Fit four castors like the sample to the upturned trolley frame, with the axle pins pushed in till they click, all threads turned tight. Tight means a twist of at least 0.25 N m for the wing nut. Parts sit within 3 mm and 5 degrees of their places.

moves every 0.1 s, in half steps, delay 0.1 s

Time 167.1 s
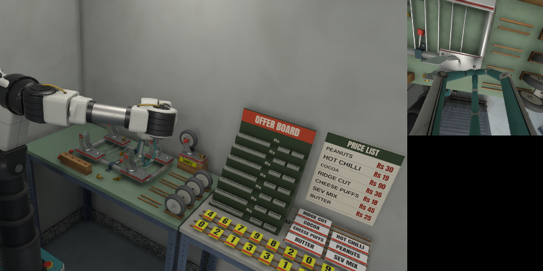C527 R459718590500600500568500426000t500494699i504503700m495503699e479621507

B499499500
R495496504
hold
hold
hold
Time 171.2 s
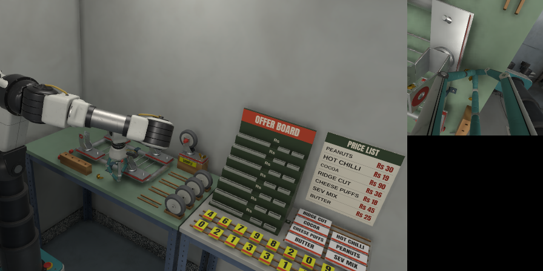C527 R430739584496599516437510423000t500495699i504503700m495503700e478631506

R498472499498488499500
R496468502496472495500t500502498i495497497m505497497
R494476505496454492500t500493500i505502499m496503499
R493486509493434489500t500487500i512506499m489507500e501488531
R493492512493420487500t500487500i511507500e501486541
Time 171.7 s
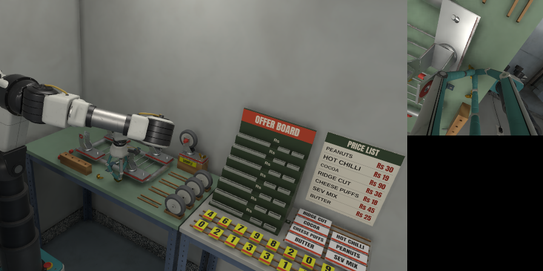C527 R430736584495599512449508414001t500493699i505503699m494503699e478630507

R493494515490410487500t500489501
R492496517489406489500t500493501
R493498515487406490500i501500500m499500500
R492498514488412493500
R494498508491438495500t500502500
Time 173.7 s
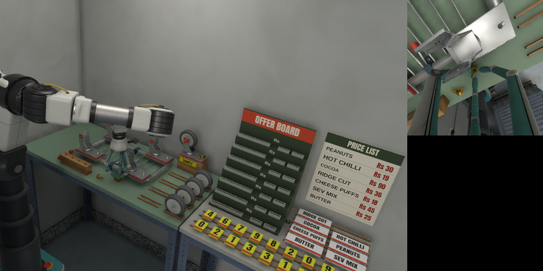C527 R430735588501600501503501400021t500483699i515508699m486508699e477628521

R491510495506472495500m497502501
R492520497505480496500
R496528499
R496530499
R498526499
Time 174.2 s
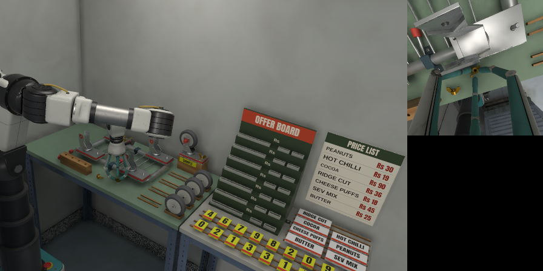C527 R429739587503600505519504402022t500483700i515509699m485509699e477629521

R498516499
hold
hold
Rt500503500i499499500m502499500
Rt500505500i497498500m504498500
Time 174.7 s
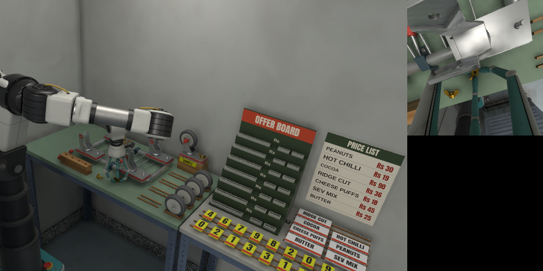C527 R429742587503600505519504402022t500483700i515509699m485509699e477631521

Rt500505500
Rt500501500i497498500m504498500
Ri501500500m504498500
Rm504497500
Rt500505499i496497499m502498499
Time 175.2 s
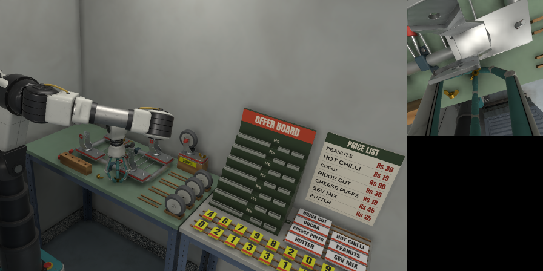C527 R429742587503600505519505402015t500486700i514508700m490506699e477631521

Rt500509497i489494496m506496497
Rt500509497i488493496m507496497
Rm508496497
R496498499i490492496
hold
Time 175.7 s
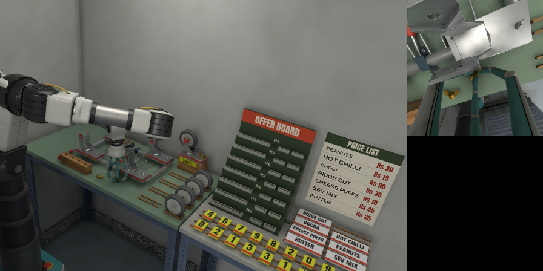C527 R429742587503600505519505402012t500488699i512508699m491505699e477631521

Rm509495496
Rt500508497i489492496
hold
R497482500t500509497i488491495
R497452500m509496496
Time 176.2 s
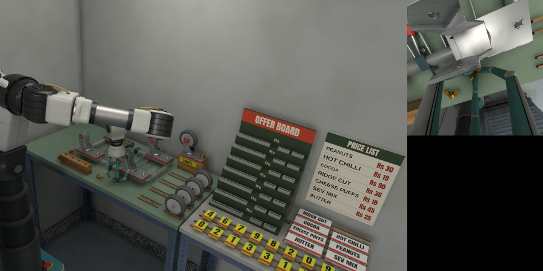C527 R429742587503600505519505402012t500488699i513508699m492505699e477631521

R497412500m510496496e507458478
R497378498i487491495m510495496
R498356499i487490495
R497346498
R508354499497496500500t500510497i486490494m511494496
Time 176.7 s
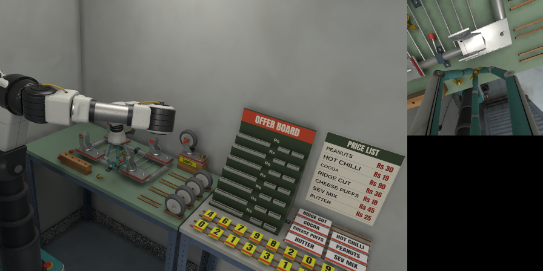C527 R429721587503600506519505402012t500488699i513508699m492505698e478623517

R524372501497488500500
R555422505494474501500m511495496
R589484509494458501500e502492456
R614538510493446502500e501508460
R625564512494442501500
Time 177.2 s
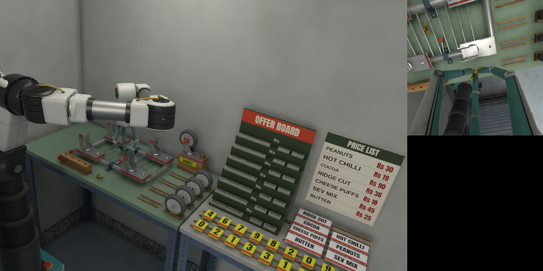C527 R439703588501600503535502406012t500488699i513508699m492506698e479615509

R611570510494448501500
R581570507497460500500
R548568504498476499500
R522566502501488498500
R506552499
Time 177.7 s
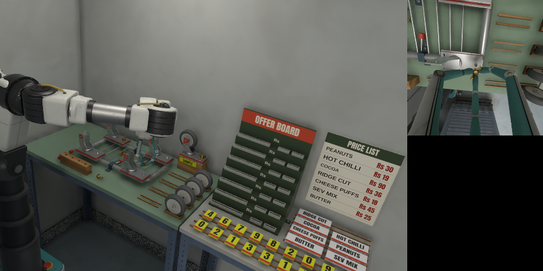C527 R458719590500600500562500421012t500488699i513508699m492506698e479619507

R498532499
hold
hold
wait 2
R494500501
R492504501
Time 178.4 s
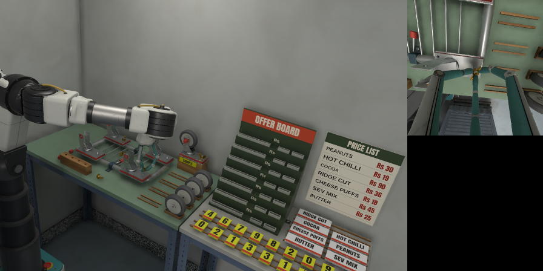C527 R459724590500600501563500422012t500488699i513508699m492506698e479622508

R492508501
R494510501
R494510501
R497510500
R497512500
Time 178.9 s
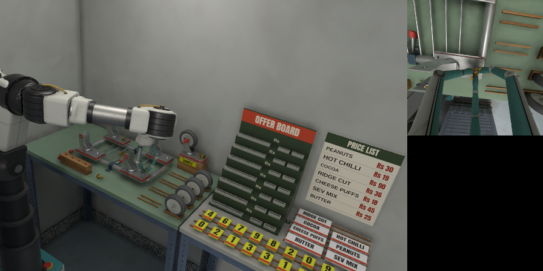C527 R458727590500600500563500422012t500488699i513508699m492506698e479623509

R498514499
R497512498
Rt501510497m510496497
hold
hold
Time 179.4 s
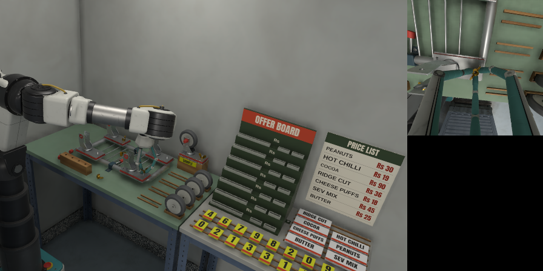C527 R458728590500600501562501422011t500488699i513507699m492505698e479624509

R498482496
R493462489
R474460462
R453478433e500486442
R444512416
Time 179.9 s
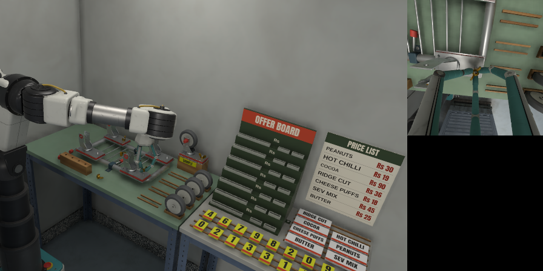C527 R457724589500600501562501422012t500488699i513508699m492506699e479622507

R446540423
R462562445
R476572469
R488574486
R494566495
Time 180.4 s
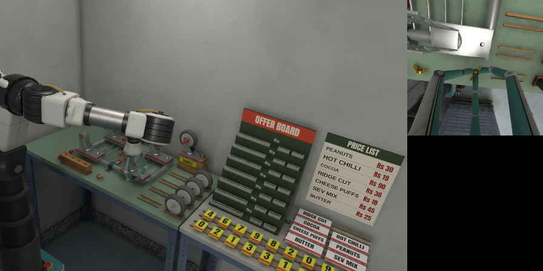C527 R448733575500600501563501422012t500488699i513508699m492506699e478624499

R497542498
R497520498500500500500
hold
R497498500
hold
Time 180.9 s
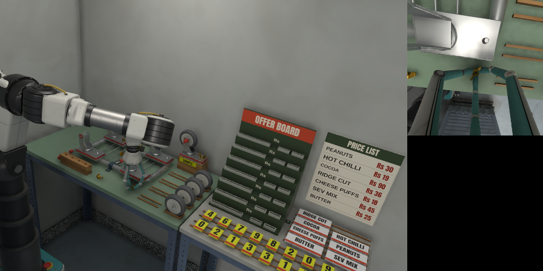C527 R448742574500600500562500422012t500488699i513508699m492506699e478627501

hold
hold
Rt501507498i489493496m508496497
Rt500502499i496498499m503499499
Rt500499500i501500500m499500500
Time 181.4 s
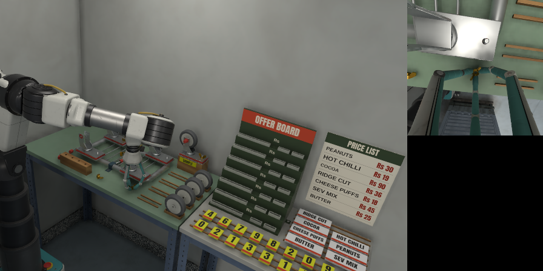C527 R448742574500600500562500422012t500488699i513508699m492506699e478627502

Rt500499500i501500500m499501500
Rt500498500i501500500m498501500
Rt500498500i502501500m498501500
Rt500496500i503502500m497502500
Rm496502500
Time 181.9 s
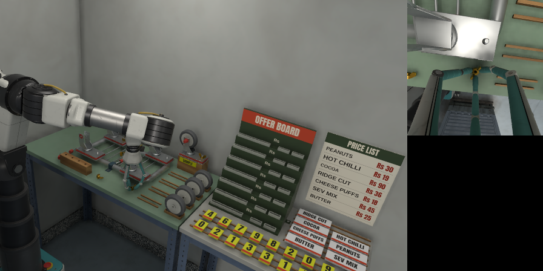C527 R448742574500600500562500422019t500484699i516509699m489507699e478627502

Ri501500500m496502500
Rt500499500i499499500m497501500
Rt500499500i499499500
Rm499500500
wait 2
R497486500500508500500
R499472502500516500500
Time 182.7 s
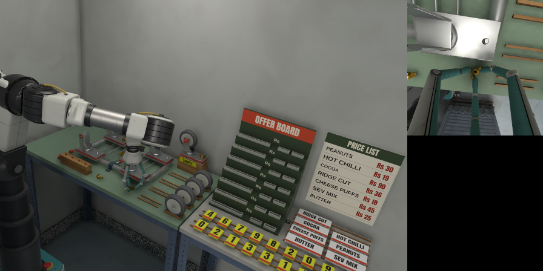C527 R448742574500600500562500422025t500481699i516510699m484510699e478627502

R500462503500520500500
R500464503500520500500
R499474502
hold
hold
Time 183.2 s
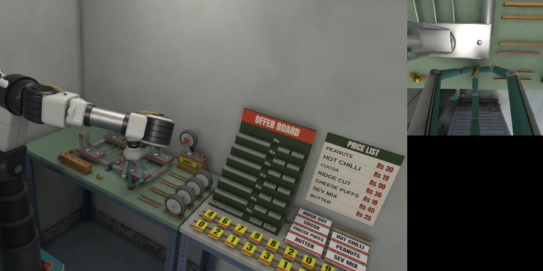C527 R448736575500600501553501415025t500481699i516510699m484510699e478626500

hold
hold
R497506500
R497514500
R497526500
R498530499e499506514
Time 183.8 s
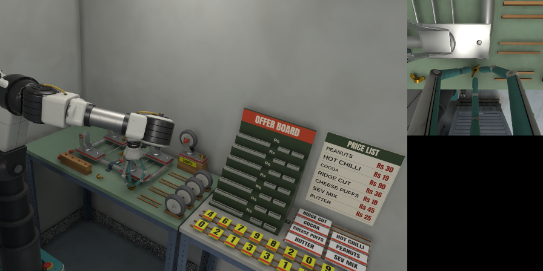C527 R448737575500600500552501415025t500481699i516510699m484510699e478626500

R498530499500498497500
R497522500
R496514499
R497504498500500500500
R498500499
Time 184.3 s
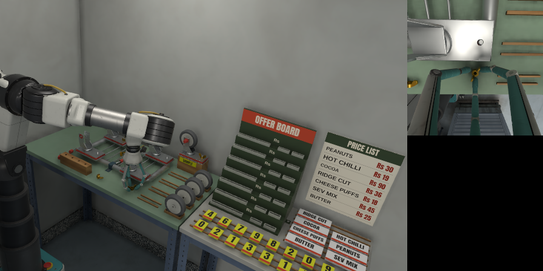C527 R448742575501600500553500415025t500481699i516510699m484510699e478627503

Rt500502500i498499500m501499500
Rt500505500i496498500m503498500
hold
Rt500505500i496497500m503498500
Rt500505500i496497500m503498500
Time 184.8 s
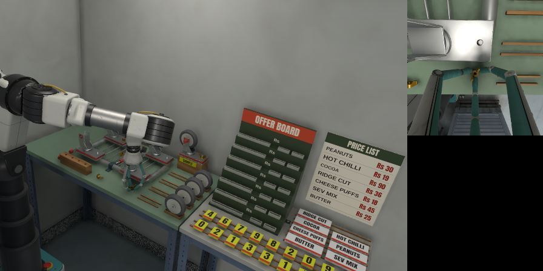C527 R448742575500600500553500415018t500485699i514508699m486508699e478627503

Rt500499500i496497500m504498500
Rt500503499i497498499m502498499
Rt500507497i492495496m507495497
Rt500512496i487493495m511493496
Rt500512496i487492495m512493495
Ri488492495m512492495
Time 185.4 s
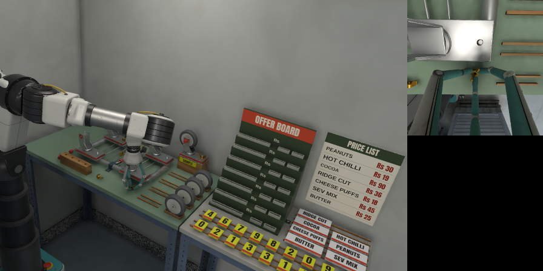C527 R448742575500600500553500415013t500487699i511507699m489507699e478627503

hold
hold
R497474500
R499450502
R504420511500498500500
R511410521500496500500
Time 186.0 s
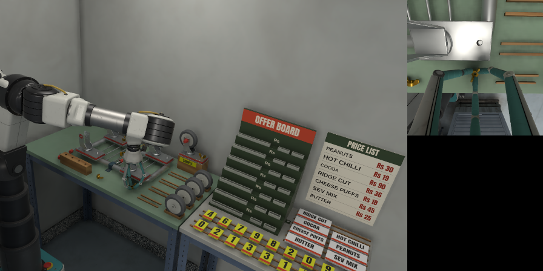C527 R448739575500600500553500415013t500487699i510507699m489507699e478626502

R530424549500490500500
R546452571500486500500
R549478577500484500500i489491495
R541488565500486500500
R523492538
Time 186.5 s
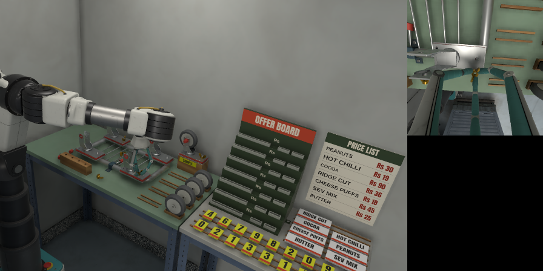C527 R455727585500600500559500419013t500487699i510507699m489507699e479623505

R509494517
Rt500509497i491494496m509492496e500494503
Rt500507498i493495498m506492497
hold
hold
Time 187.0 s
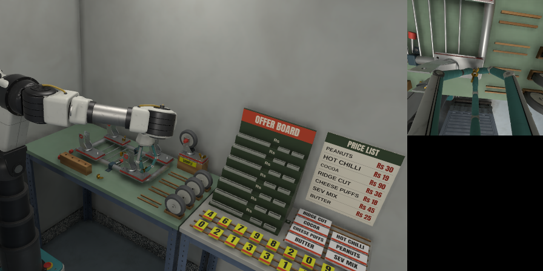C527 R459726590500600500562500421013t500487699i511506699m489507699e479622509

Ri493495497
hold
R498498499
R500502497
R500506497
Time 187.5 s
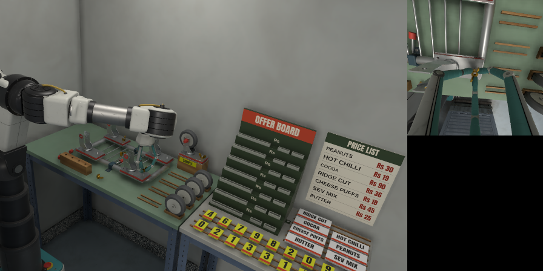C527 R459726590500600500562500421013t500486699i510506699m488506699e479622509

R500510497
R498510499
R498514499
R496516499
R497512498
